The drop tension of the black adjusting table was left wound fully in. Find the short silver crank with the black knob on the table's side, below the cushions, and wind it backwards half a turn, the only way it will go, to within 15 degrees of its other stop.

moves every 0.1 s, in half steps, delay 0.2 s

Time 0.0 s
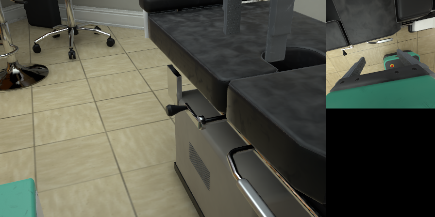C530 R531550377500600500531500405110e464470314

hold
R497504506500498498500
R495512511499494494500
R485528526494486485500
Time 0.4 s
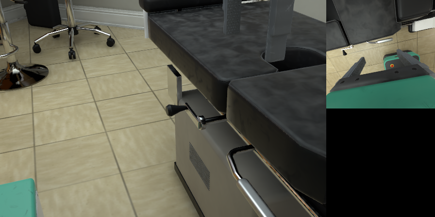C530 R531550377500600500532500405110e463470315

R475542541491480477500
R465558554488472468500
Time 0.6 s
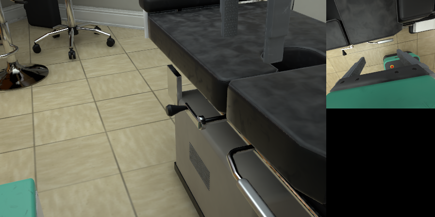C530 R530553379504600499535497406110e462470316

R458566561486466464500
R453572569485462460500
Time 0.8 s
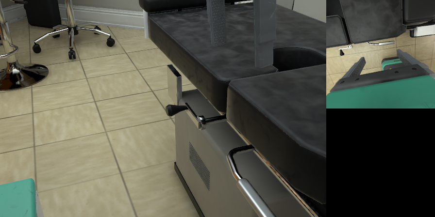C530 R527558385515599496543490410110e459470319

R451570571485462458494
R449572570485462458500
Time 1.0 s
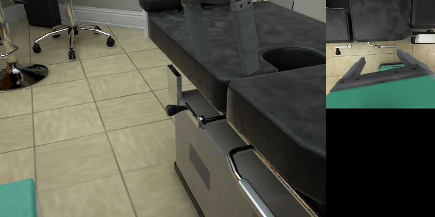C530 R522565392529596494552479417110e456472324

R449570572485462460488
R447570574485462460500
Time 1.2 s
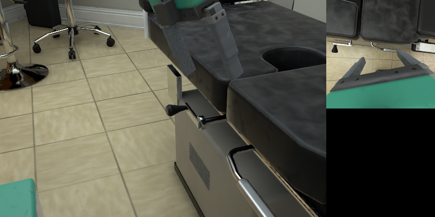C530 R517572399543590493559467426110e452474330

R446568576487462458487
R448568576487462458500
